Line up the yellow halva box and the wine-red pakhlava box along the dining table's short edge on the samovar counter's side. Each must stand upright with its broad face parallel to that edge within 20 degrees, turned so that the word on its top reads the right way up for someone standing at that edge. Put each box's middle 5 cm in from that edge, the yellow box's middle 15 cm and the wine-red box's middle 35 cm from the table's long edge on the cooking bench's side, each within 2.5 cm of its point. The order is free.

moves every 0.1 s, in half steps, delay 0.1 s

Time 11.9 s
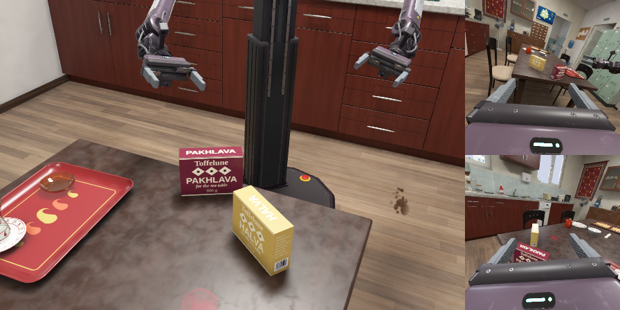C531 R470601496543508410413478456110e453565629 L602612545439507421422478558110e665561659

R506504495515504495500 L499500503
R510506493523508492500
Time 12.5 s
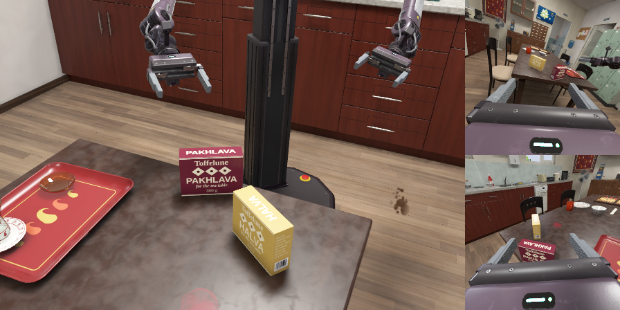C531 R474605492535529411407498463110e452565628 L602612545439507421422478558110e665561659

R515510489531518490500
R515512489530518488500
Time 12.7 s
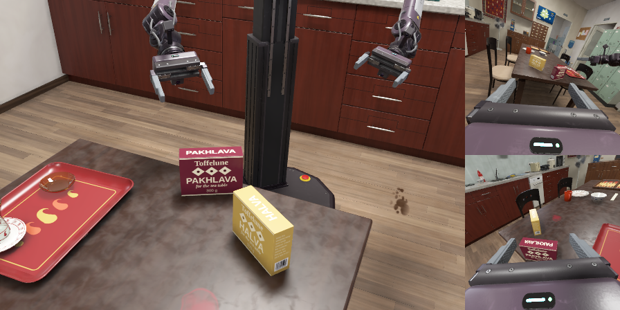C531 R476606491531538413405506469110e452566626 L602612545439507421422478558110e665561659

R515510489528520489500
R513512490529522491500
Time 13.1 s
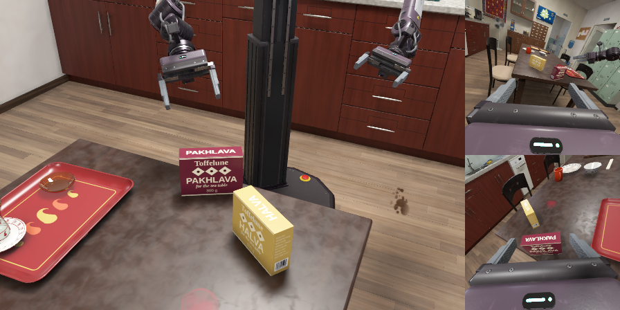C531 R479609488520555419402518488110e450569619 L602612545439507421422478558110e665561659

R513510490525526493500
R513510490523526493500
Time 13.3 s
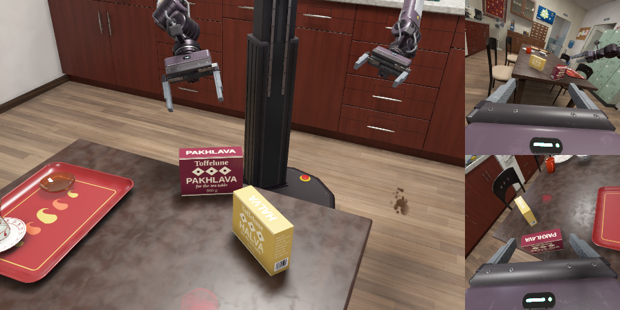C531 R480610486514562423402522500110e450571614 L602612545439507421422478558110e665561659

R513510490523528493500e506526446
R513512490522530494500e512530441
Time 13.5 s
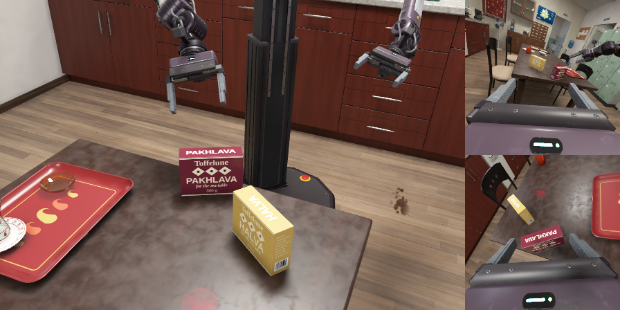C531 R481611485508568427404524512110e450574609 L602612545439507421422478558110e665561659

R513512490521530497500e518530439
R512512492521530497500
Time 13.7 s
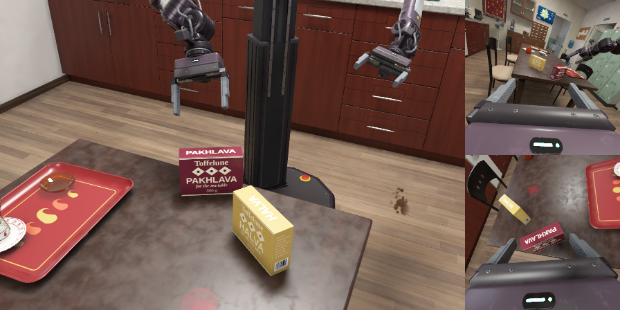C531 R483613484500574432406524525110e452577602 L602612545439507421422478558110e665561659

R512510492519532498500
R512510492517532499500
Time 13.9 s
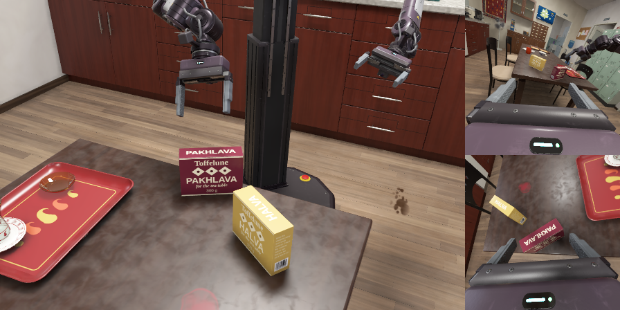C531 R484614483493578438410522538110e456581596 L602612545439507421422478558110e665561659

R513510490515532500500
R514510491515534500500
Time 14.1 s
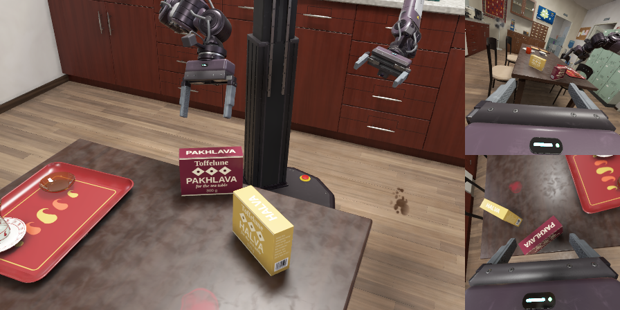C531 R485616481486582444416520550110e463585589 L602612545439507421422478558110e665561659

R514510491514534502500
R514510491512534503500
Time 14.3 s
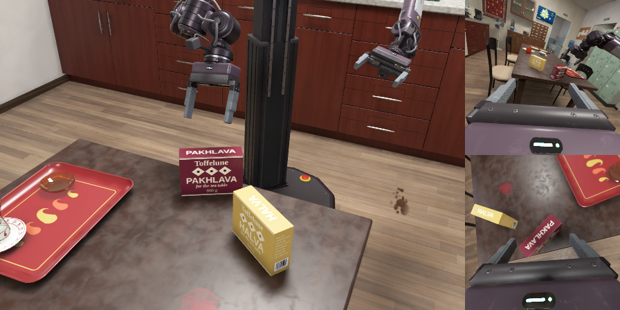C531 R487617480477585453425516565110e471589584 L602612545439507421422478558110e665561659

R510508493511536506500
R510508493510536507500
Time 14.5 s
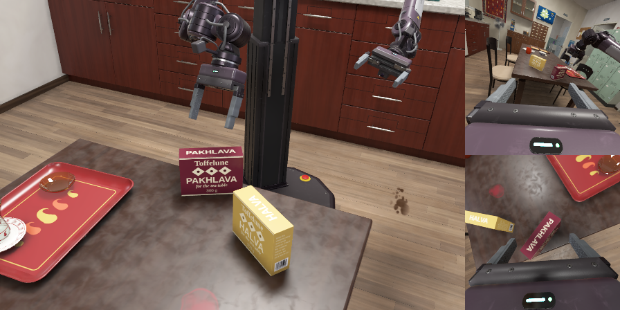C531 R488618479471586459432512573110e476591579 L602612545439507421422478558110e665561659

R510510493506534508500
R510510493504534509500
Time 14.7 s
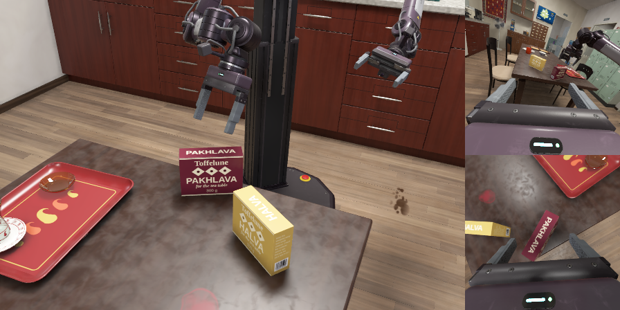C531 R490619478463586465442508581110e478590574 L602612545439507421422478558110e665561659

R510510493504536509500
R509510491504536509500
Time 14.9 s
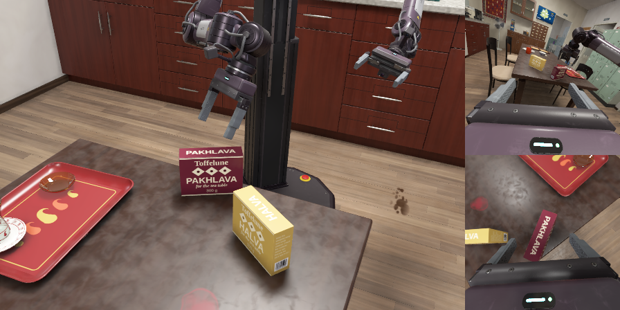C531 R491621477456586473454505589110e479589569 L602612545439507421422478558110e665561659

R510510493503534512500
R510510493501534513500
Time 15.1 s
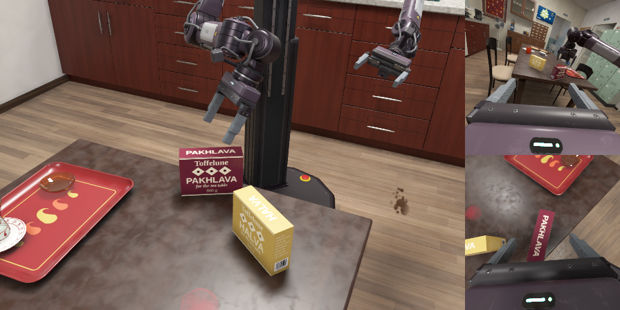C531 R492622476449584480466502594110e480587564 L602612545439507421422478558110e665561659

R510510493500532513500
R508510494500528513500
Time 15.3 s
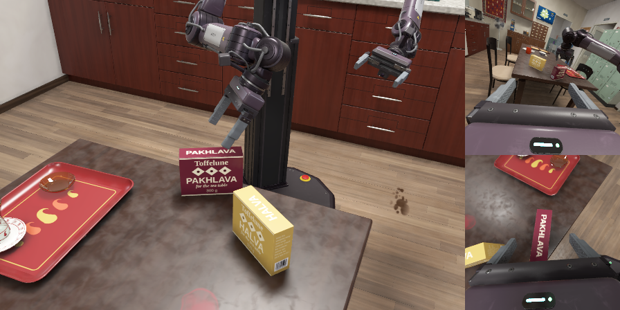C531 R493623475443581487479500598110e482586558 L602612545439507421422478558110e665561659

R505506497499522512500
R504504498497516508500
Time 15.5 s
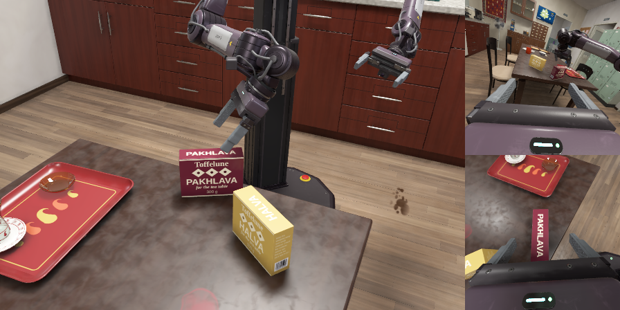C531 R494624474438578493488499599110e484584555 L602612545439507421422478558110e665560659

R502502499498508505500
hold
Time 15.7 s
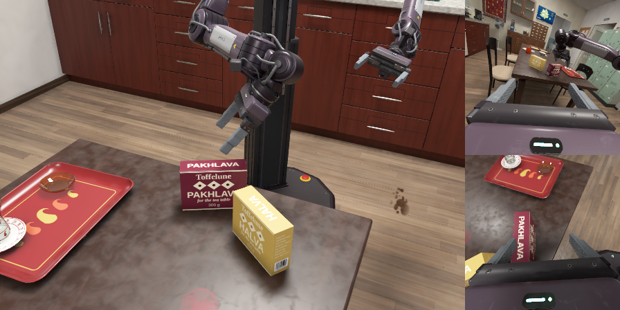C531 R494625474436576494491500600110e484583553 L602612545439507421422478558110e665560659

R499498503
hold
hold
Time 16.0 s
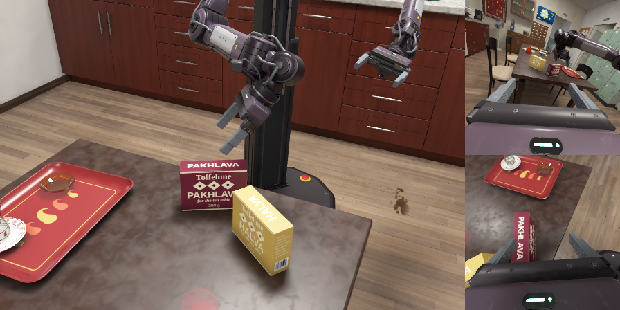C531 R494624474436576494491500600110e484583553 L602612545439507421422478558110e665560659

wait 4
R498502492
R499506478499502498500
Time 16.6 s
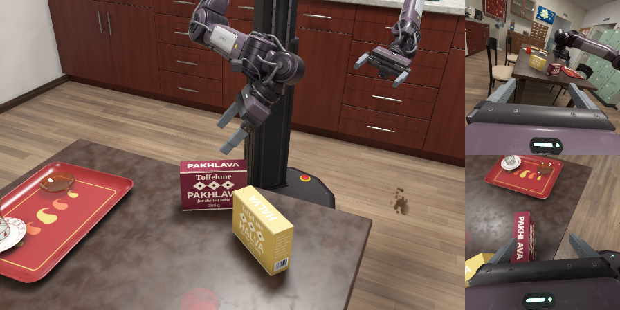C531 R494625474436576494491500600110e485583553 L602612545439507421422478558110e665560659

R501514460
R500524447500502500500
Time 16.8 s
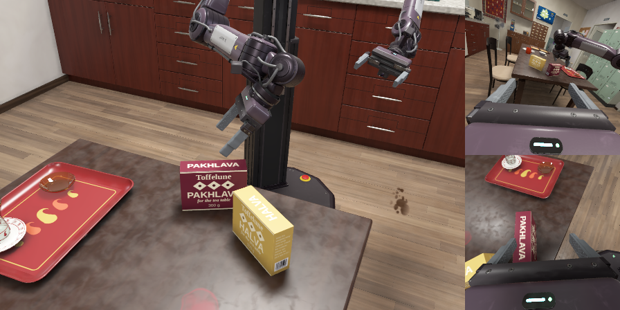C531 R494626470436577495492500600110e486580549 L602612545439507421422478558110e665560659

R494538445
R491548453500502500493
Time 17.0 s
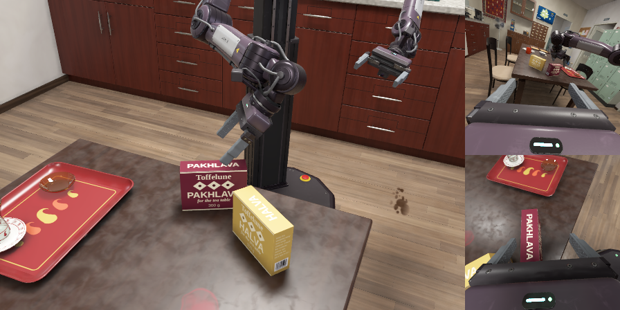C531 R494629464436576496493500600110e488576543 L602612545439507421422478558110e665561659

R488548475
R489544494
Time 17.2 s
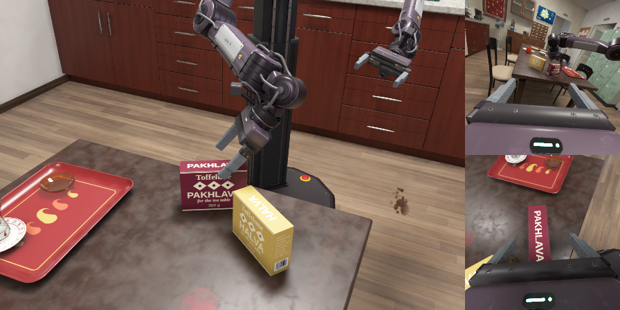C531 R493635459435576497494499600110e491573539 L602612544439507421422478558110e665560659

R490536502
R495526503499500498493
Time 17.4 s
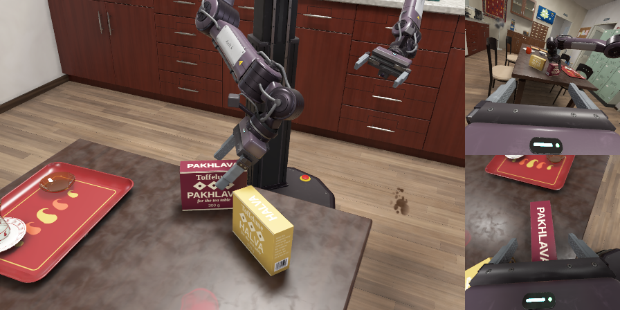C531 R492640459436576496494499600103e491573538 L602612545439507421422478558110e665560659

R498514501
R499504503500498500493
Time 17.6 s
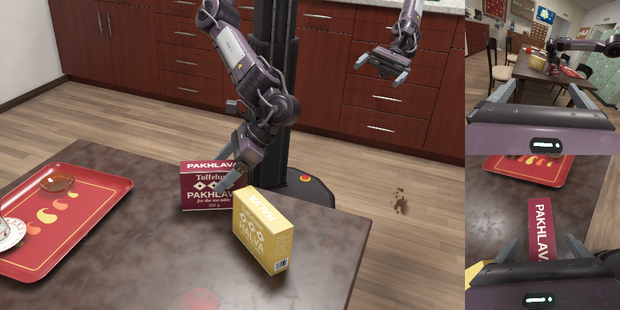C531 R491642459436577496494499600096e492572538 L602612545439507421422478558110e665560659

hold
R499498503500500500493
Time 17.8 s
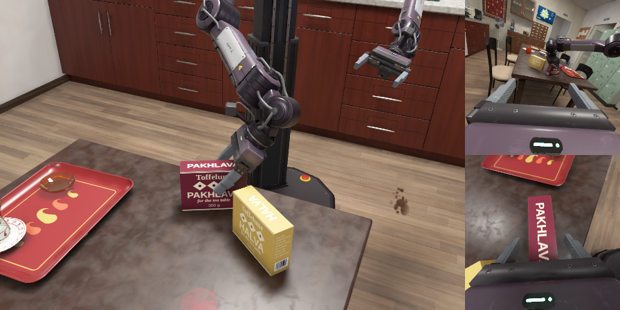C531 R492643459436577496493499600089e491572538 L602612545439507421422478558110e665560659

hold
R501498502499500498493
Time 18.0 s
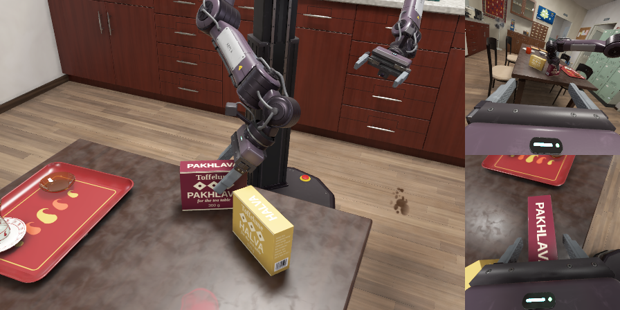C531 R491643459436577496493499600082e492572538 L602612545439507421422478558110e665560659

hold
R499498503500500500493
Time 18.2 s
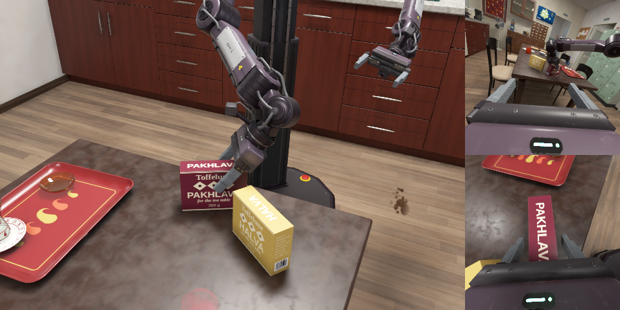C531 R492643459436577496493500600075e491572538 L602612545439507421422478558110e665560659

hold
R499498503498500501493
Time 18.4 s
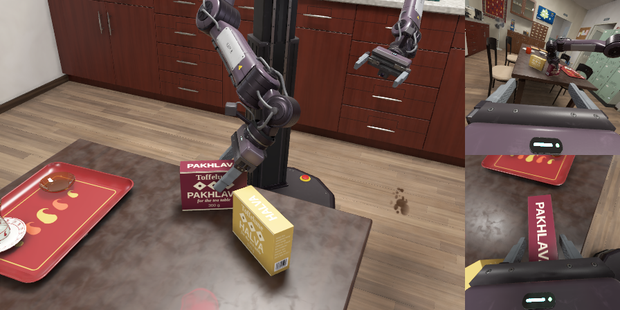C531 R492643459436577496493500600068e491572538 L602612545439507421422478558110e665560659

hold
R497498504500500500493
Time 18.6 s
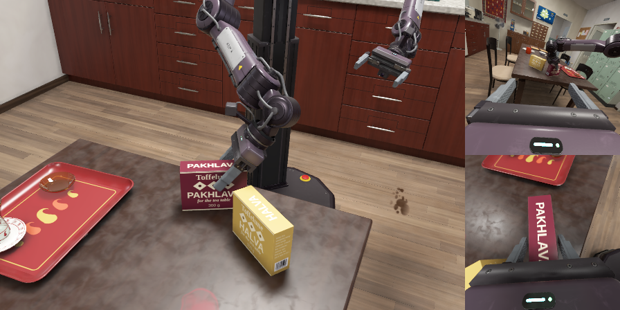C531 R492643459436577495493500600061e491573538 L602612545439507421422478558110e665560659

hold
R499498503500500500493
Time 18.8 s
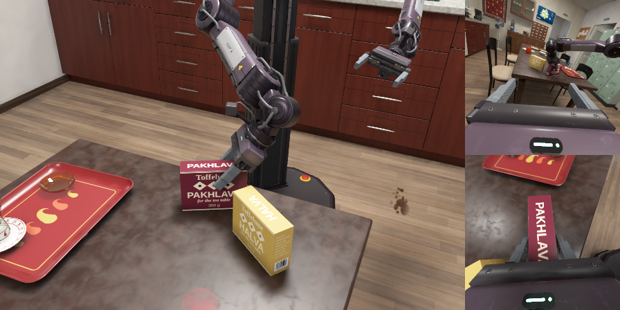C531 R491643459436577496493500600054e491573538 L602612545439507421422478558110e665560659

hold
R499498503500500500493
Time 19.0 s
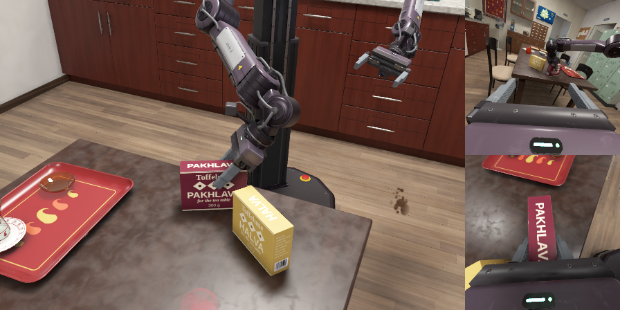C531 R492643459436577496493500600047e491573538 L602612545439507421422478558110e665560659

hold
hold
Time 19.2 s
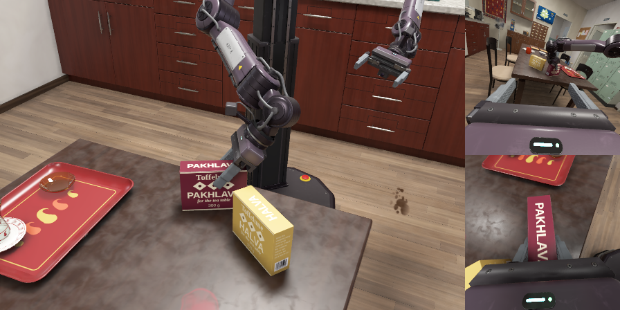C531 R492643459436577496493500600045e491573538 L602612545439507421422478558110e665560659

R499490503
R499480503500500500493
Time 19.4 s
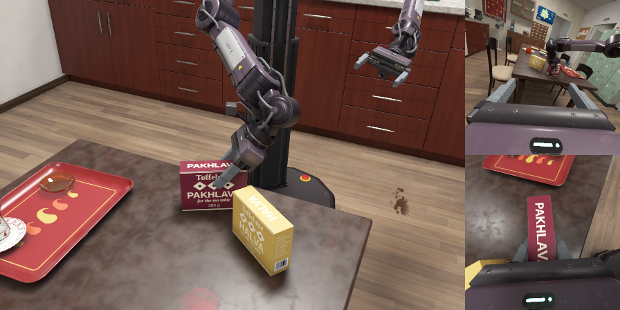C531 R492642459436577496493500600045e491573539 L602612545439507421422478558110e665560659

R498468501500500500504
R499462503
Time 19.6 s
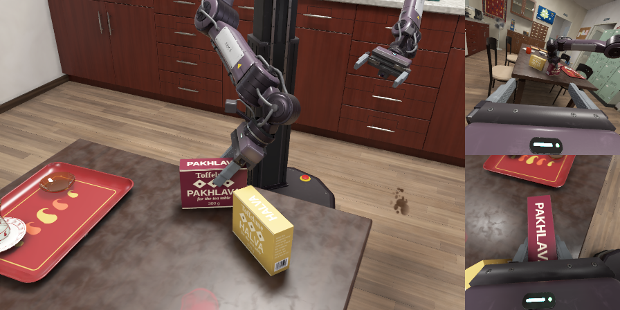C531 R491639459436577496493500600045e490573539 L602612545439507421422478558110e665560659

R502464504
R502472504
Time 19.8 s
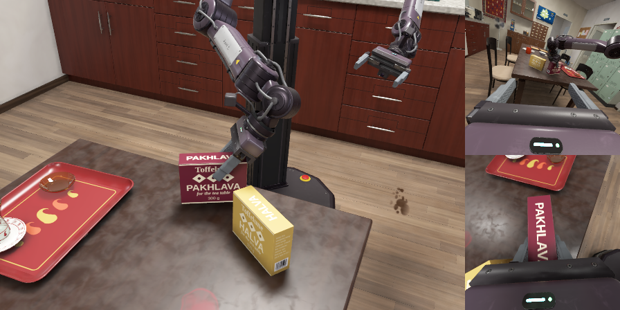C531 R491636459436577496493500600045e489573540 L602612545439507421422478558110e665560659

R501482502
hold
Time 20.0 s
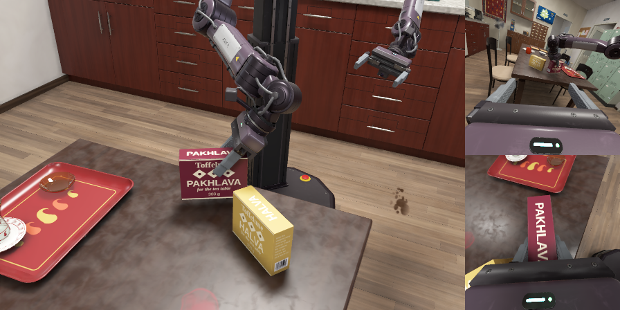C531 R492634459436577496493500600045e489574540 L602612545439507421422478558110e665560659

R499496503
hold
hold
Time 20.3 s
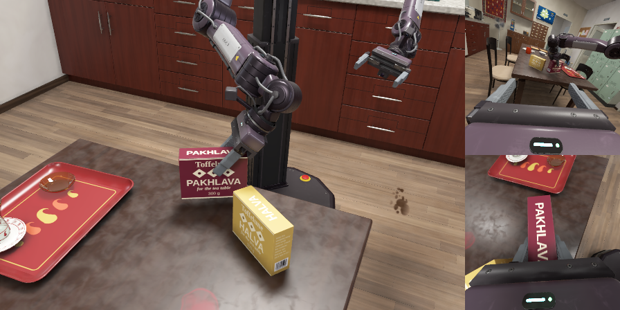C531 R491634459436577496493500600045e489574540 L602612545439507421422478558110e665560659

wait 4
R502494504
hold
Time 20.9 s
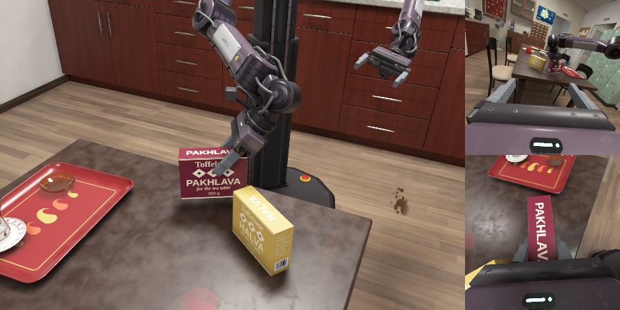C531 R491634459436577496493500600045e489574540 L602612545439507421422478558110e665560659

hold
hold
R500498504500494500500
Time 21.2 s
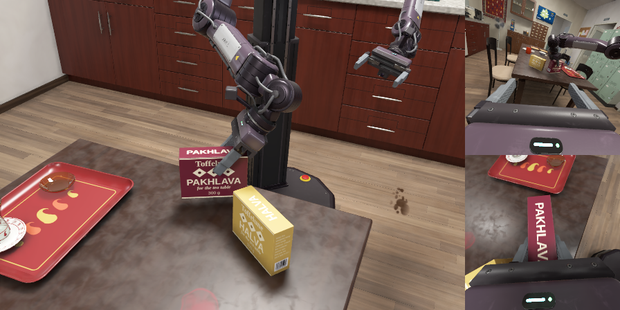C531 R492634459436577496493500600045e489574540 L602612545439507421422478558110e665560659

R501496506500488500500
R502496508498480501500
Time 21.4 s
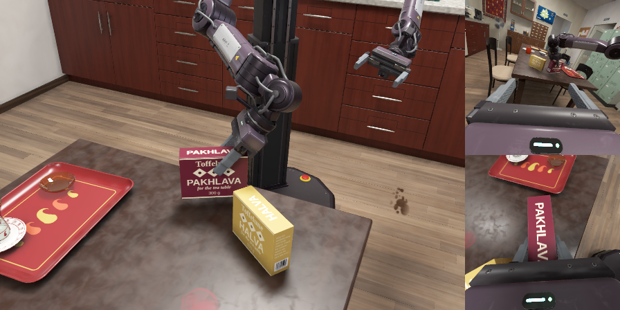C531 R492634459436577494490500599045e487575541 L602612545439507421422478558110e665560659

R502496508498474501500
R501498511501468502500
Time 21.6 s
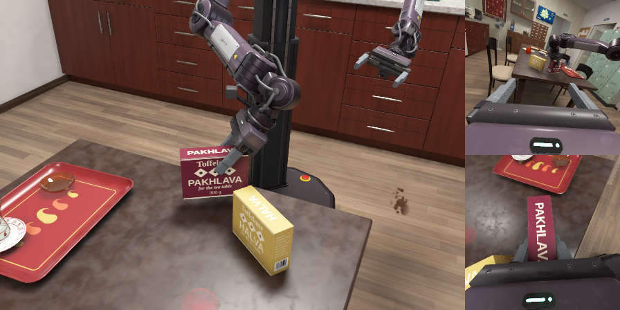C531 R492634460437577488481500598045e484576544 L602612545439507421422478558110e665560659

R503496512501464502500
R503498512500464500500
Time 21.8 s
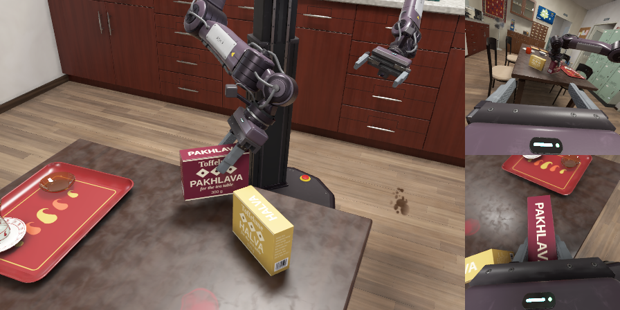C531 R492634461439576480469500595045e479577547 L602612545439507421422478558110e665560659

R502498510500464500500
R502496510500464500500
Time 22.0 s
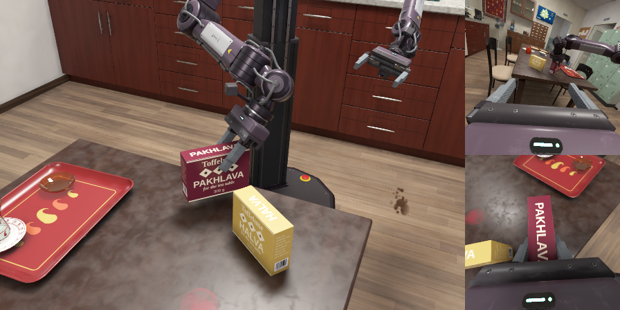C531 R493634462442577471455500590045e474576549 L602612545439507421422478558110e665560659

R502496510500464500500
R502496510500464500500
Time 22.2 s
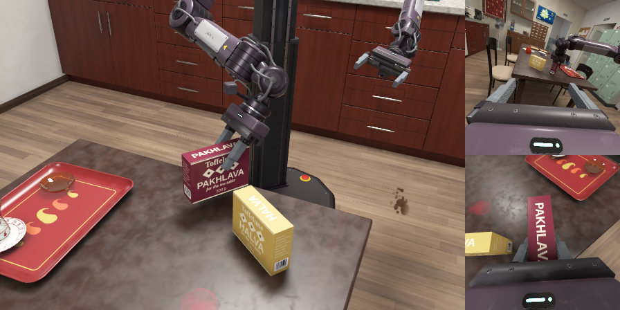C531 R493634463447577463443500582045e469575551 L602612545439507421422478558110e665560659

R502498510500464500500
R502496508500464500500
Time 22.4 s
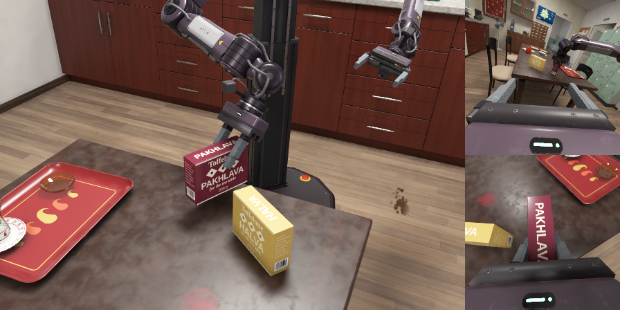C531 R493634463453577456432500573045e463572552 L602612545439507421422478558110e665560659

R501498511500462500500
R501498511500462500500
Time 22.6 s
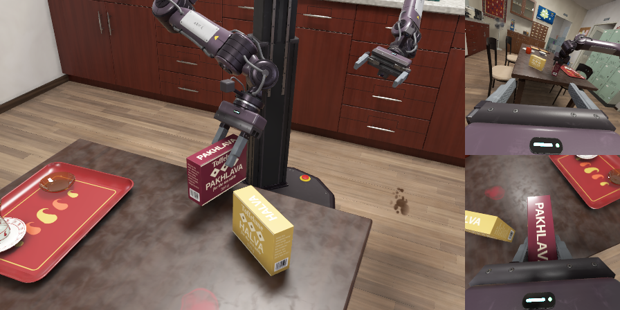C531 R494634464460577450422500563045e457567553 L602612545439507421422478558110e665560659

R501498511498464501500
R502496508498464501500
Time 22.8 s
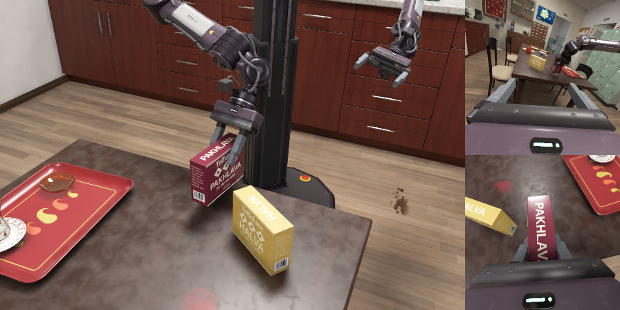C531 R494634465467577445414500551045e451561553 L602612545439507421422478558110e665560659

R502496508500464500500
R502496508500464500500
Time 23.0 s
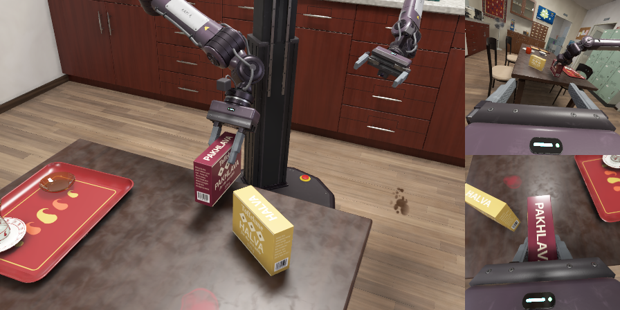C531 R494634466475577441408500538045e447556554 L602612545439507421422478558110e665561659

R502496510500464500500
R502498510498462501500
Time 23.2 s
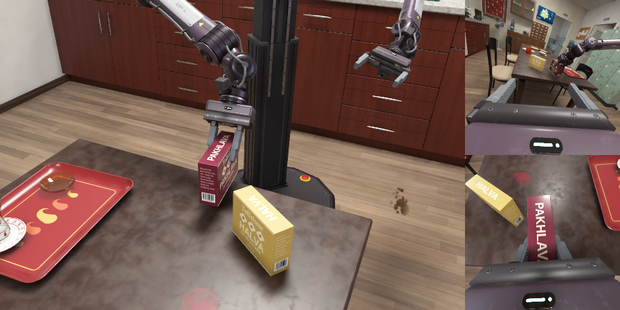C531 R494634467484577438403500525045e444551555 L602612545439507421422478558110e665561659

R502498508498462501500
R502498508500464500500
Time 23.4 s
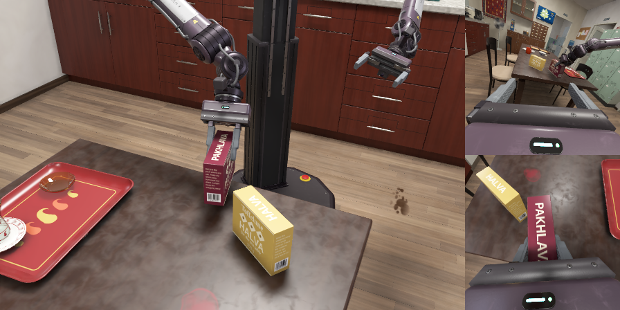C531 R494635468493577436401500510045e441547556 L602612545439507421422478558110e665561659

R502498508500464500500
R502498508498464501500
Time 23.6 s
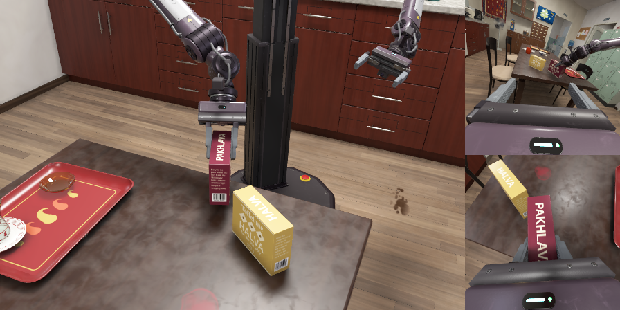C531 R495635468502577436400500496045e439544557 L602612545439507421422478558110e665561659

R502498508498464501500
R501498506500464500500
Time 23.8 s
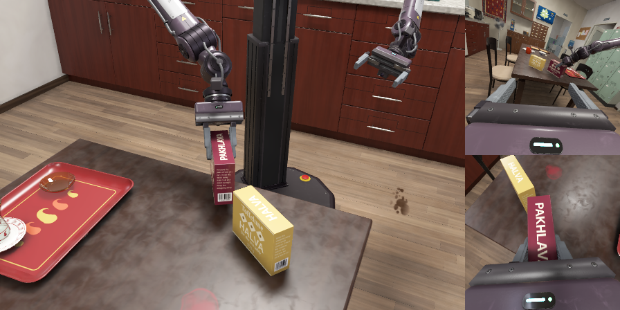C531 R495635469511577437402500482045e438541558 L602612545439507421422478558110e665561659

R501498506500464500500
R502498508499464498500
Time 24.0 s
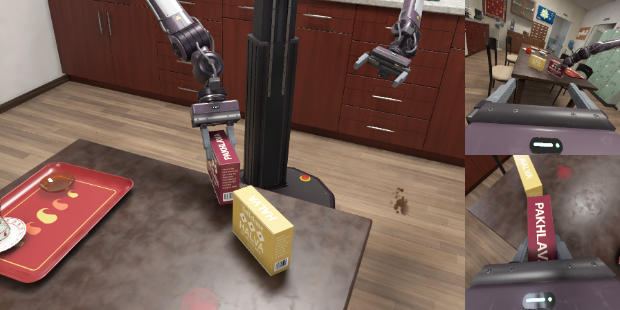C531 R495635469520577439405500468045e437539559 L602612545439507421422478558110e665561659

R502500508499464498500
R502500508498462501500
